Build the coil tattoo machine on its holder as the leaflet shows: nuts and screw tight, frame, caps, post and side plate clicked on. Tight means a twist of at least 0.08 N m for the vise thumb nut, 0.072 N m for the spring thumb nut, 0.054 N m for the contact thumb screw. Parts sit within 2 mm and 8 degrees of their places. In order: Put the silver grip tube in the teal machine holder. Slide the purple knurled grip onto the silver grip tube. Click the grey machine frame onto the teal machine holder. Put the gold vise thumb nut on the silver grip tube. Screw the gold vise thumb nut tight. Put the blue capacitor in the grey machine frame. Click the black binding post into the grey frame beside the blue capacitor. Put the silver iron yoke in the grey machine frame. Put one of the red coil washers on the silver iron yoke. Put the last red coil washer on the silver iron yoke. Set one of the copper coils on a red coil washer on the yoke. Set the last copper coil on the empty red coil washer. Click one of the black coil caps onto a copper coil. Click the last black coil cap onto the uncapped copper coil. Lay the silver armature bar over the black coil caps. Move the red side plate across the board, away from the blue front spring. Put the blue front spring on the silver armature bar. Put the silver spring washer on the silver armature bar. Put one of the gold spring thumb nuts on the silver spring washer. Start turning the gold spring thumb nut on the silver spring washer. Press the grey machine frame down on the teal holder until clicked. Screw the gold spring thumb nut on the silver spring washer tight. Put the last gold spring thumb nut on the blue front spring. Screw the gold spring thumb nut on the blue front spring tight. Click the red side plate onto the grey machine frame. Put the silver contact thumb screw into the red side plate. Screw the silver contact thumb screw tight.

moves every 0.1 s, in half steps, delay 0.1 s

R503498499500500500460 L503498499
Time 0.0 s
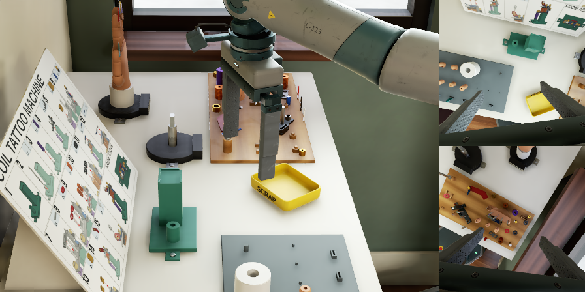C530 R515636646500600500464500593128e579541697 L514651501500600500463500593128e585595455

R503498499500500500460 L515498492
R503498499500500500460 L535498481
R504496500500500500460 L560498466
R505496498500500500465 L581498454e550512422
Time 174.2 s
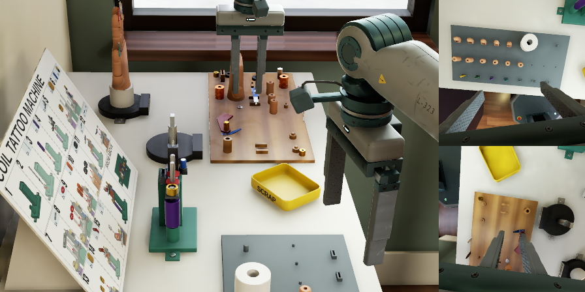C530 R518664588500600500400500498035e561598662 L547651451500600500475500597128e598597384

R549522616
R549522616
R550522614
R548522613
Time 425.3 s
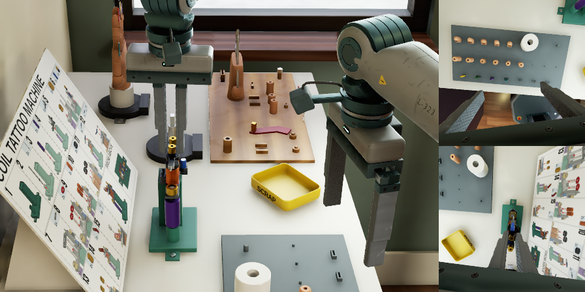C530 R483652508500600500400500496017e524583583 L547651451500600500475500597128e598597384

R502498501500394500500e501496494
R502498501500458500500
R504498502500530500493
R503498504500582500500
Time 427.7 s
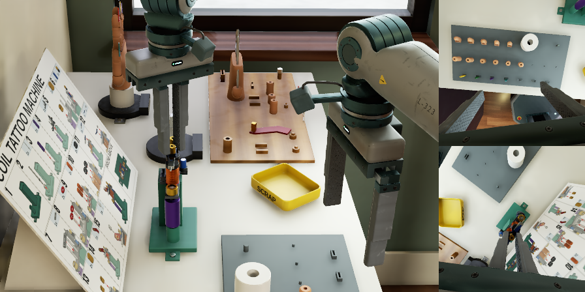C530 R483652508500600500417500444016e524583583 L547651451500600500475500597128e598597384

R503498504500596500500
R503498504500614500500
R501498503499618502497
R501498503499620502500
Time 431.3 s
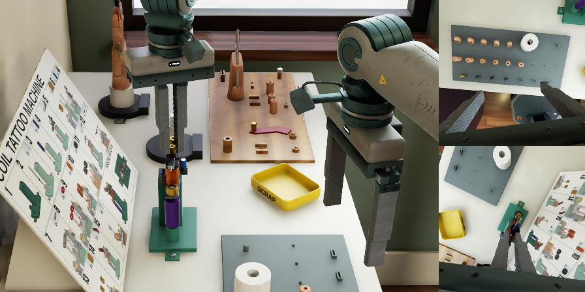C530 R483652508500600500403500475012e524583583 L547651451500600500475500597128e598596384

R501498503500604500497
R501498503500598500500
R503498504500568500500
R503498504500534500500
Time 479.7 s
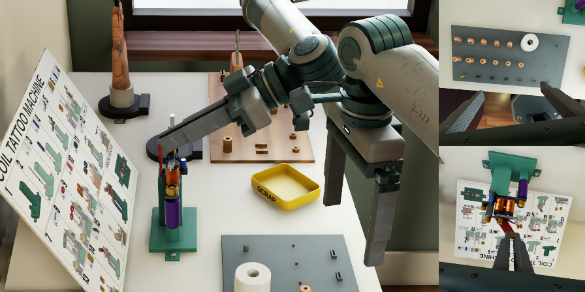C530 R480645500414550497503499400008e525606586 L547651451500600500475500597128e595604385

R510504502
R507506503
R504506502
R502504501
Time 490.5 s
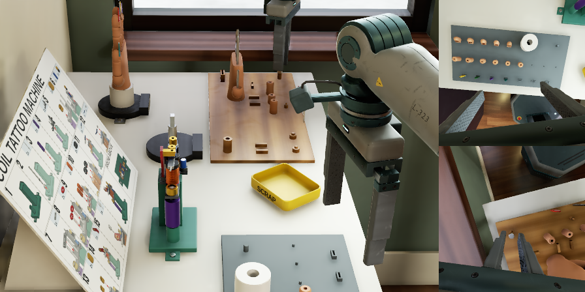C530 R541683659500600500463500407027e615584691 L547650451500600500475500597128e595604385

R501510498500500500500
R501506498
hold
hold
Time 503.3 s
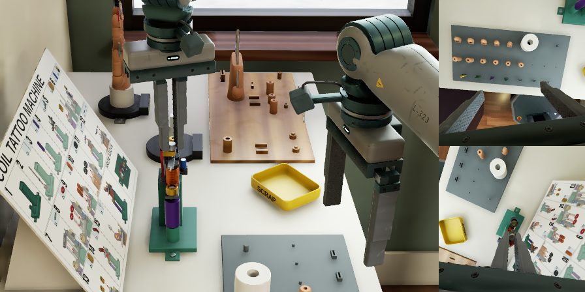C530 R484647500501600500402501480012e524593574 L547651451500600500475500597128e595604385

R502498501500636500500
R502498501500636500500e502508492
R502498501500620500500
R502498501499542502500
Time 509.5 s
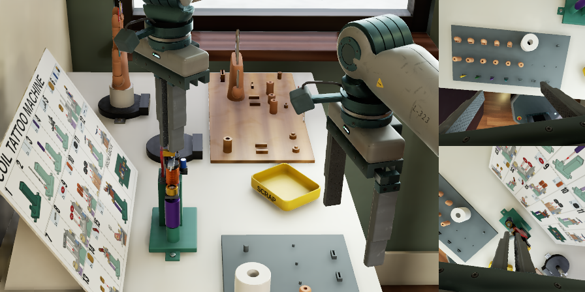C530 R484646500500600500429500571016e524594574 L547651451500600500475500597128e595604385

R501498503500364500500
R503498504499364502500e499492497
R504498502499364502500
R503498504500364500500
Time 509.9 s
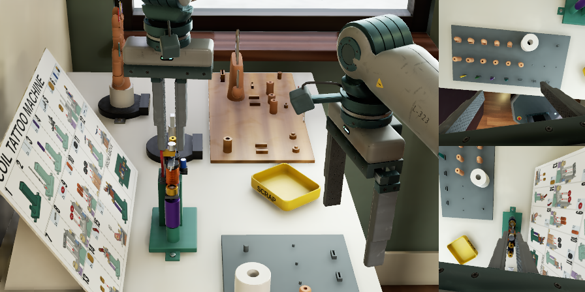C530 R484646500500600500400500496017e524593574 L547651451500600500475500597128e595604385

R501500503500364500500
R501498503500380500500e500490496
R502498501500454500500
R503496504500538500493
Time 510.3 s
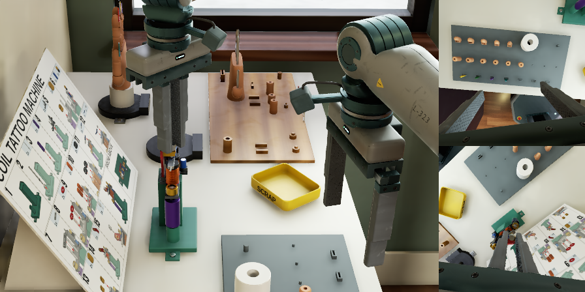C530 R484647500500600500435500424017e524592574 L547651451500600500475500597128e595604384

R502496501500598500500
R502498501499620502500
R502498501500624500500e502508492
R501498503500624500497
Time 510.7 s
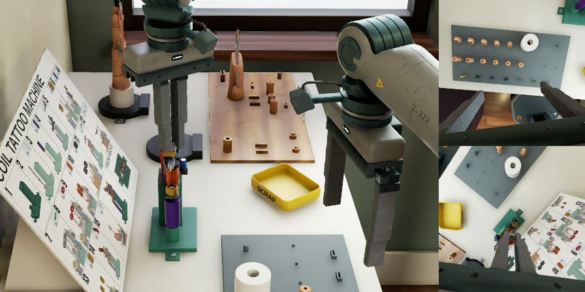C530 R484647500500600500411500455012e524592574 L547651451500600500475500597128e595604385

R501498503500624500500
R501498503499624502500e500506496
R502498501499624502500
R502498501500618500500
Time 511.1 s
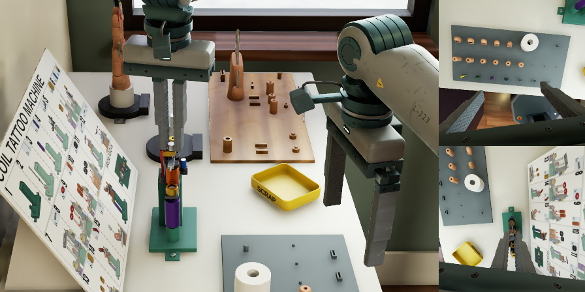C530 R484647500500600500404500530012e524593574 L547651451500600500475500597128e595604385

R502498501500582500500
hold
R501496503500512500500
hold
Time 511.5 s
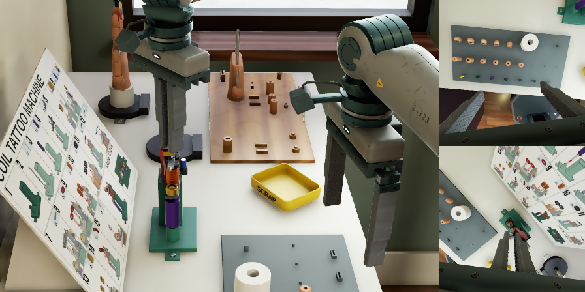C530 R484647500500600500434500575012e524594574 L547651451500600500475500597128e595604385

hold
R502498501499458502504
R502498501499414502500
R503498504500384500500e500486500
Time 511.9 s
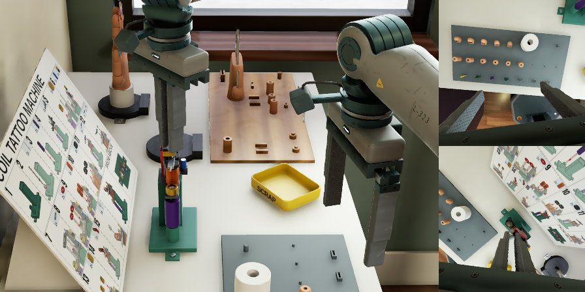C530 R484647500500600500430500572015e524594574 L547651451500600500475500597128e595604385

R503498504500378500500
R503496504500376500500
R502496501500376500500
R504498502500376500500
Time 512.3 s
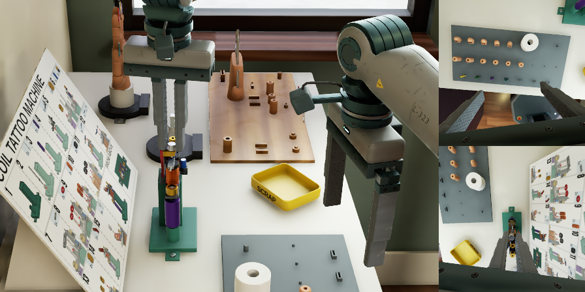C530 R484647500500600500400500507016e524592574 L547651451500600500475500597128e595604385

R504498502500376500500
R503498504500376500500e500494496
R501498503500390500500
R501498503500464500500
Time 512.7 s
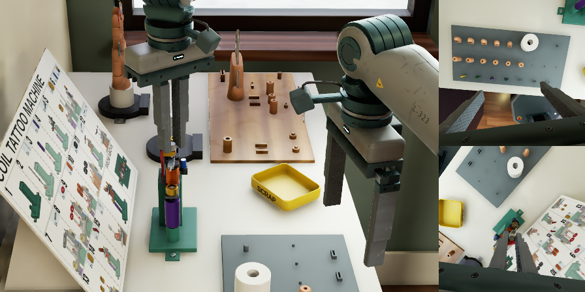C530 R484646500500600500424500435016e524592574 L547651451500600500475500597128e595604385

R502500501500550500494
R502498501500610500500e503504495
R504498502500630500500
R502498501499634502500
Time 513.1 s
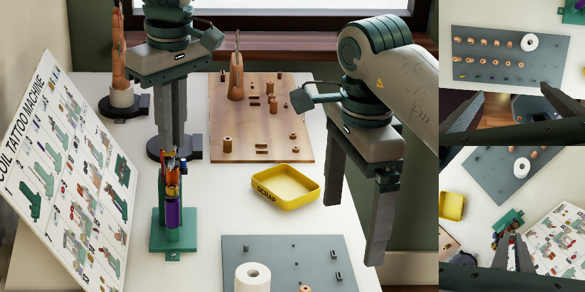C530 R484646500500600501419501442012e524592574 L547651451500600500475500597128e595604385

R502498501499636502500
R502498501500636500497e503508495
R502498501498636499500
R502498501500636500500
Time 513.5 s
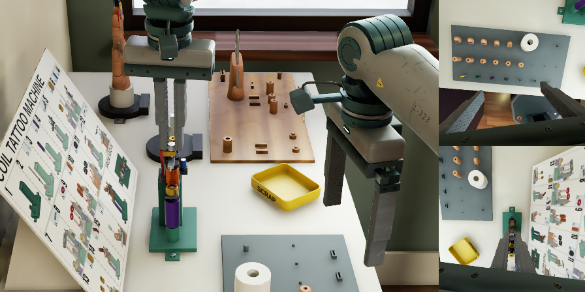C530 R484646500500600500402500521012e524593574 L547651451500600500475500597128e596603384

R502498501500620500500
R502498501500542500500e502502496
R501498503500454500504
R501498503500392500500
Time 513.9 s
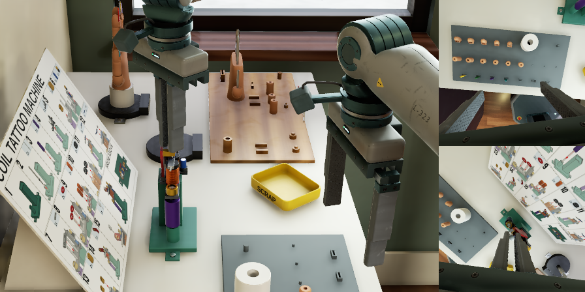C530 R484646500500600500437500577012e524594573 L547651451500600500475500597128e595604384

R502498501500370500500
R504498502498366499500e500488500
R504498502498364499500
R503498504500364500500
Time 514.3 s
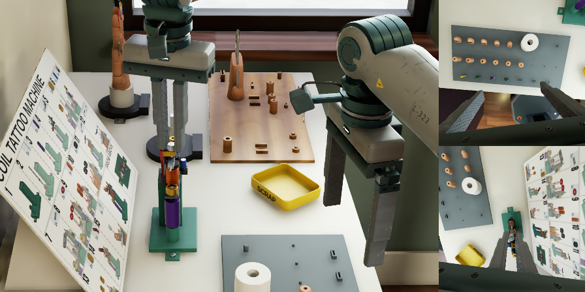C530 R484647500500600500401500517016e524593574 L547651451500600500475500597128e595604385

R503498504500364500500
R501498503500366500500
R501498503500380500500
R501498503499454502500
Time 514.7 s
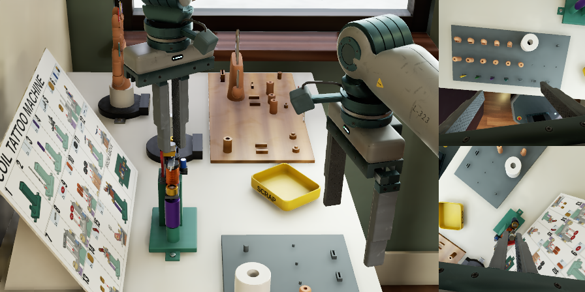C530 R484647500501600501422501438016e524592574 L547651451500600500475500597128e595604385

R504498502499538502494e500496500
R503498504498598499500
R502498501498618499500
R502498501500624500500
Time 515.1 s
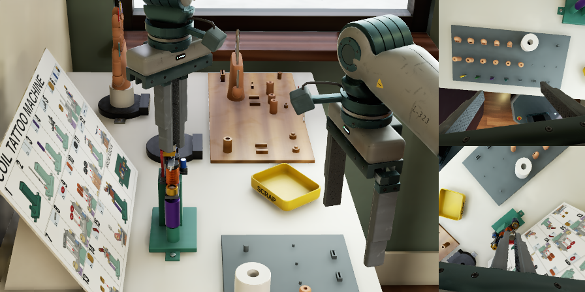C530 R484647500500600500421500439012e524591575 L547651451500600500475500597128e595605385

R502498501500624500497
R502498501500624500500
R502496501500624500500
R502496501500624500500e503506495
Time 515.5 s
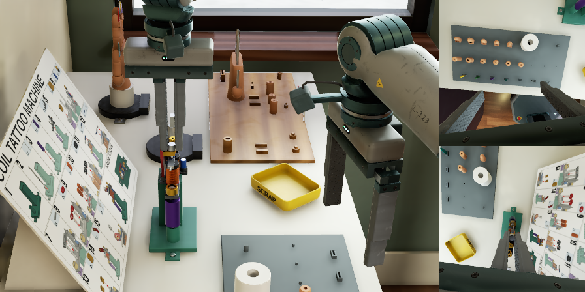C530 R484647500500600500401500511012e524593574 L547651451500600500475500597128e595604385

R502496501500618500500
R502496501500582500500
hold
R502496501499512502500
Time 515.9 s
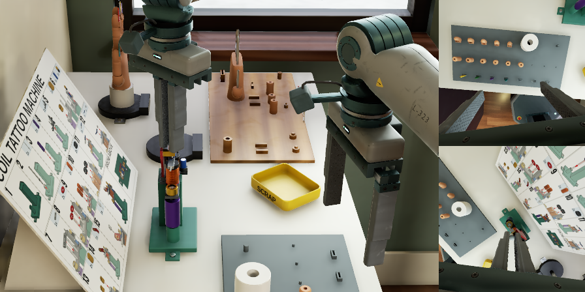C530 R484647500500600500430500572012e524594574 L547651451500600500475500597128e595604385

hold
hold
R501496503500500500500
hold
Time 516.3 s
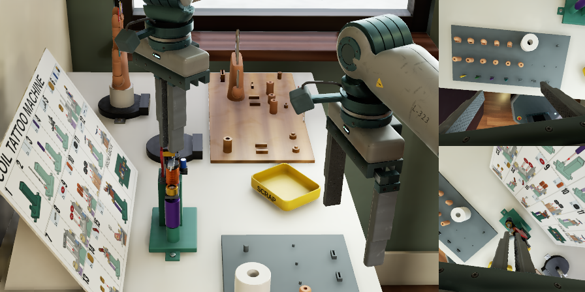C530 R484647500500600500435500576012e524594574 L547651451500600500475500597128e595604385

hold
R502496501500456500505
R502496501500414500500
R502496501500384500500e502490496
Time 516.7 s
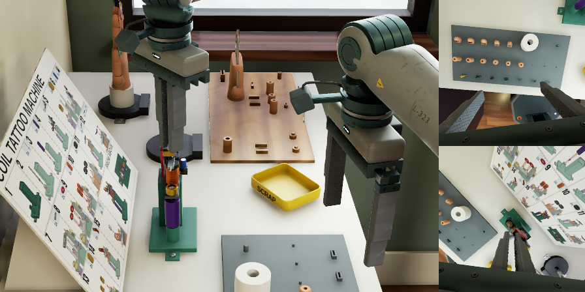C530 R484647500500600500430500571012e524594574 L547651451500600500475500597128e595604384

R503500504500378500500
R503500504500376500500
R503500504498376499500
R504498502498376499500
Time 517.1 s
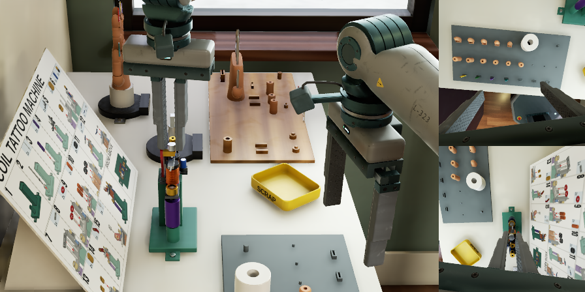C530 R484646500500600500400500506017e524593574 L547651451500600500475500597128e596603384

R501498503500376500500e500490496
R501498503499376502500
R501498503499392502500
R504496502500466500500
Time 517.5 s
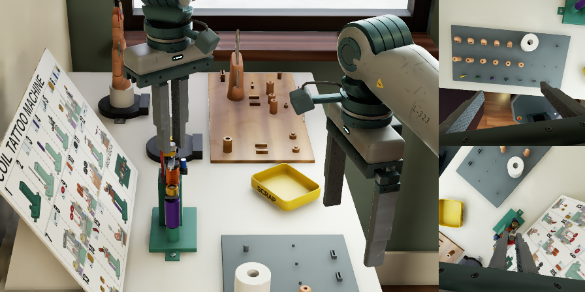C530 R484647500500600500424501435017e524591574 L547651451500600500475500597128e595604384

R504498502500550500493
R502498501500608500500e502506492
R501498503500630500500
R501498503500634500500
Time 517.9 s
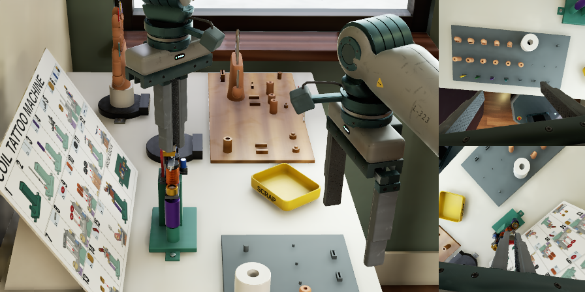C530 R484646500500600500419500442012e524592574 L547651451500600500475500597128e595604385

R501498503500636500500e502504496
R501498503499636502500
R501498503499636502500
R501498503500636500500
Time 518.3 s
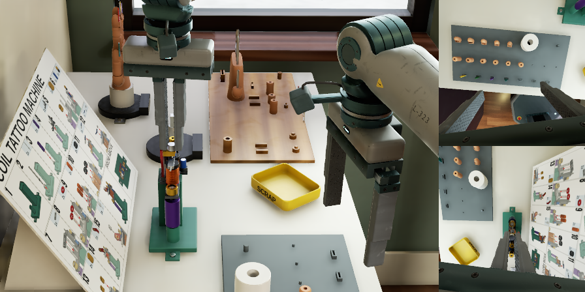C530 R484646500500600500402500521012e524593574 L547651451500600500475500597128e595604385

R504498502500620500500
R504498502500542500500
R504498502500460500505e500492496
R501498503500424500500
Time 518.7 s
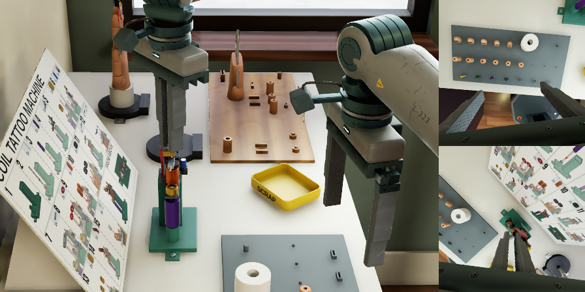C530 R484646500500600500437500577012e524595574 L547651451500600500475500597128e595604385

R501498503500430500500
R502498501500446500500
R504498502500452500500
R504498502500454500500
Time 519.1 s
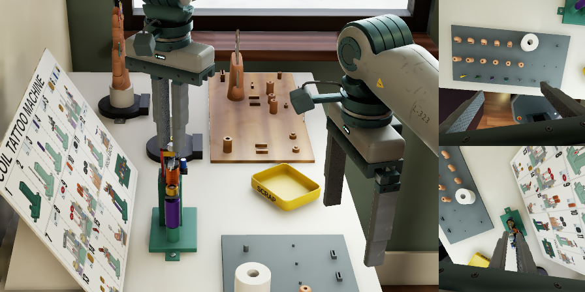C530 R484646500500600500411500545017e524593574 L547651451500600500475500597128e595604385

R503498504500450500500
R501498503500426500500
R501498503500396500500
R502498501500374500500e501494494
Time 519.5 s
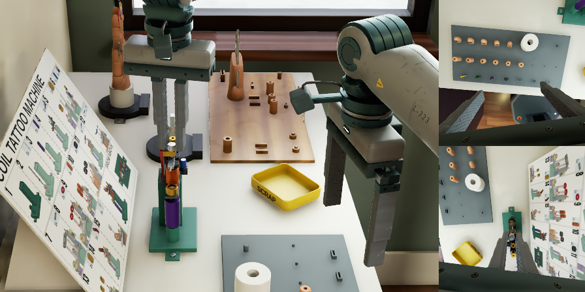C530 R484646500500600500401500513017e524593574 L547651451500600500475500597128e595604385

R504498502500366500500
R503498504498364499500
R503498504498374499500e499490497
R501498503500426500500
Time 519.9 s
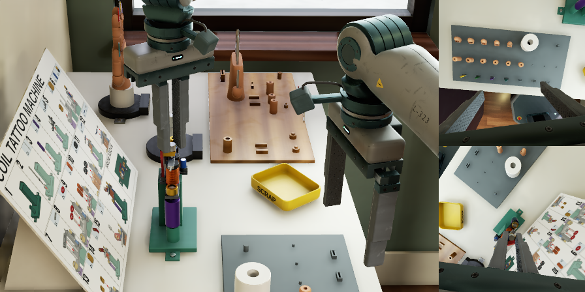C530 R484647500500600500422501438017e524592574 L547651451500600500475500597128e595604385

R501496503499484502500
R502498501499524502500
R502498501500538500500
R502498501500542500500
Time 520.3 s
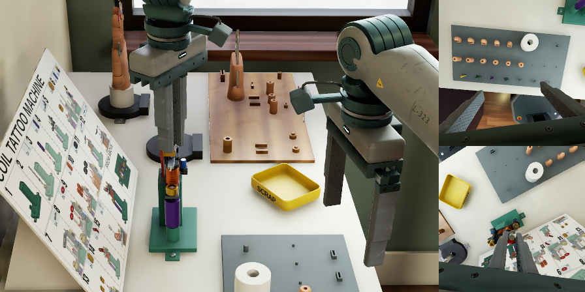C530 R484646500500600500440500420017e524591575 L547651451500600500475500597128e595604385

R503498504500546500493
R503498504500570500500
R503498504500596500500
R501498503500616500500
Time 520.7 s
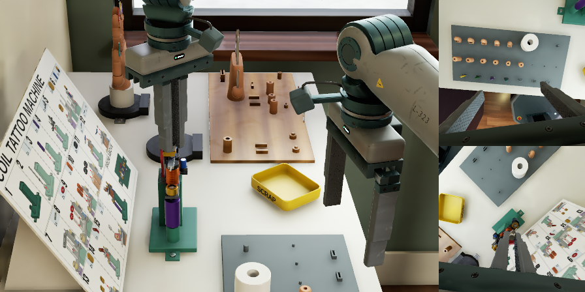C530 R484646500500600500419500442012e524591574 L547651451500600500475500597128e595604385

R501498503500622500500e501502494
R501498503500624500497
R501498503500624500500
R501498503500624500500
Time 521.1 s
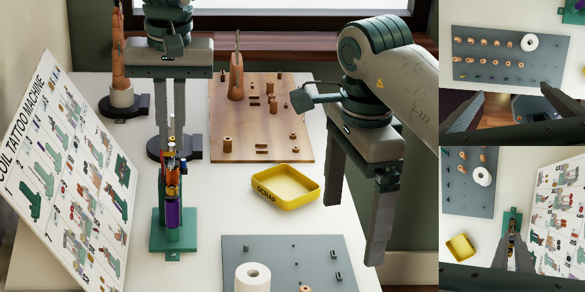C530 R484646500500600500401500511012e524592574 L547651451500600500475500597128e595604385

R502498501500618500500
R504498502500582500500
hold
R504498502500512500500
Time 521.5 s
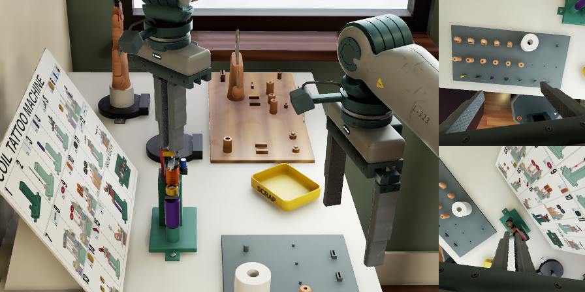C530 R484646500500600500431500572012e524594574 L547651451500600500475500597128e595604385

hold
hold
R501498503500456500505
R501498503500414500500e501488498
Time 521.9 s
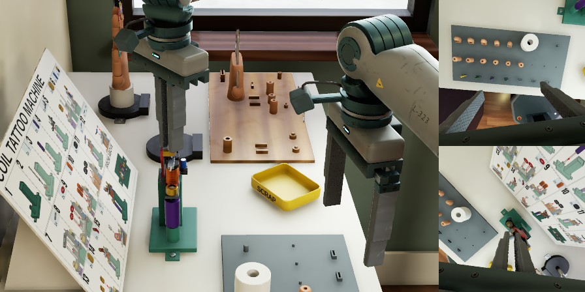C530 R484646500500600500435500576012e524594574 L547651451500600500475500597128e595604385

R501498503500384500500
R504498502499378502500
R504498502500376500500
R503498504500376500500
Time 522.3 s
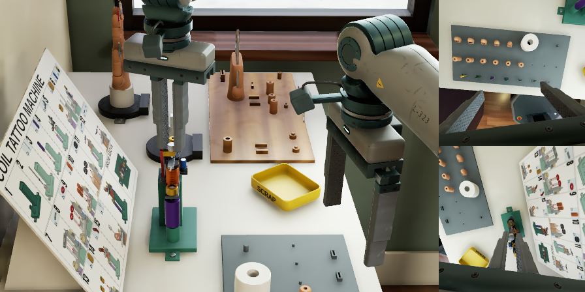C530 R484647500500600500403500525017e524593574 L547651451500600500475500597128e595604385

R501496503500376500500
R501498503498376499500e500494496
R502498501498376499500
R503498504500392500500
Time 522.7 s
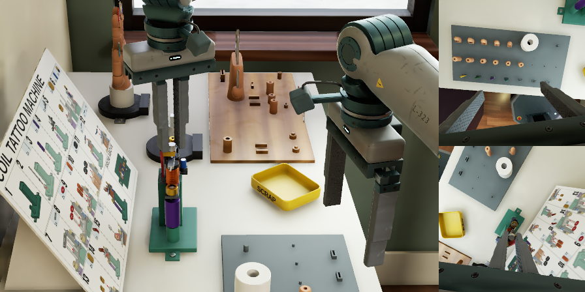C530 R484646500500600500413500451017e524592574 L547651451500600500475500597128e595604385

R503498504499466502500
R501498503499550502493e500502496
R502498501500608500500
R502498501500630500500
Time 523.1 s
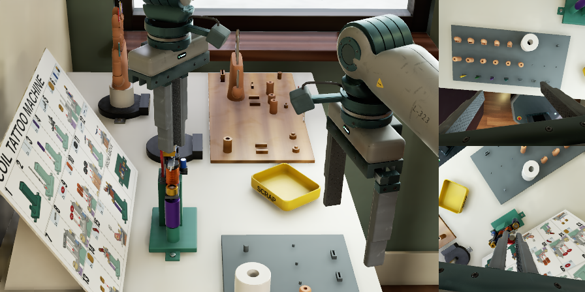C530 R484646500500600500431500428012e524592575 L547651451500600500475500597128e595604385

R502498501500634500500e502508492
R502498501500636500500
R502498501500636500500
R502498501500636500500e501504494
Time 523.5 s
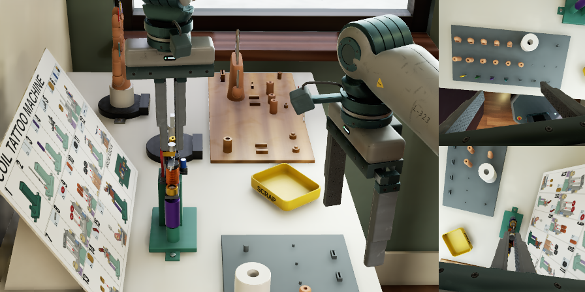C530 R484646500500600500400500500012e524593574 L547651451500600500475500597128e595604384

R502498501500636500500
R501498503500620500500
R501498503500542500500
R502498501499460502504
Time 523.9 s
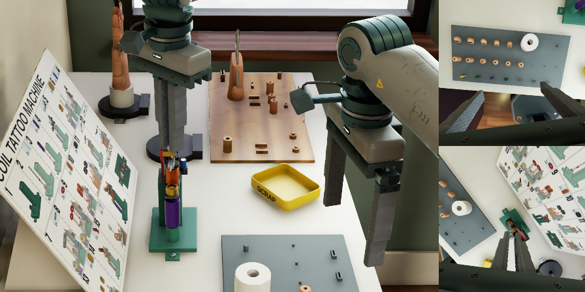C530 R484647500501600500432500573012e524594574 L547651451500600500475500597128e595604385

R502498501499424502500
R503498504500430500500
R503498504500446500500
R503498504500452500500e500492496
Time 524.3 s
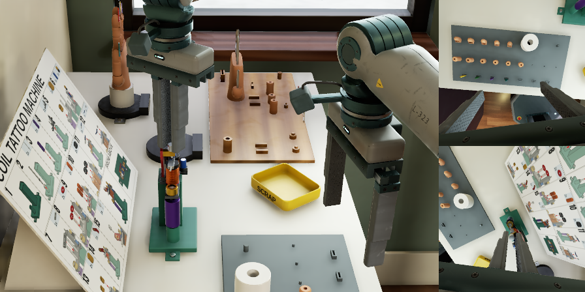C530 R484647500500600500414500552016e524594574 L547651451500600500475500597128e595604385

R502498501500454500500
R501498503500450500500
R502498501500424500500
R501498503500396500500
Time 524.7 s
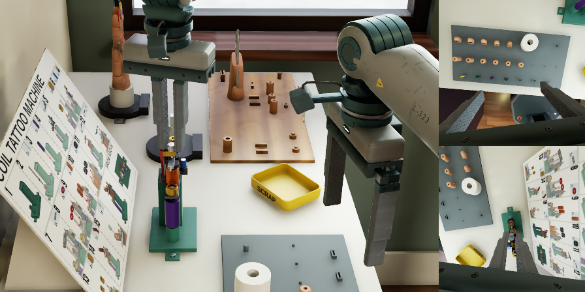C530 R484647500500600500403500524016e524592574 L547651451500600500475500597128e595604385

R504496502500374500500
R504498502500368500500e501490498
R504498502498364499500
R501498503498380499500
